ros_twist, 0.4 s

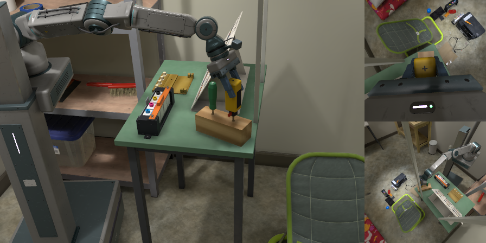R -187 -784 192, -25 -40 -88, -83 56 -1, 42. Base. Camera -1382 -698 856, 84 7 -54, 4 -100 -6

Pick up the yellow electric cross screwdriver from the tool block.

twist: {linear: {x: -0.001, y: 0.002, z: 0.090}, angular: {x: 0.00, y: 0.00, z: 0.00}}
gripper: {position: 0.032}
cmd_vel: {linear: {x: 0.000, y: 0.000}, angular: {z: 0.000}}
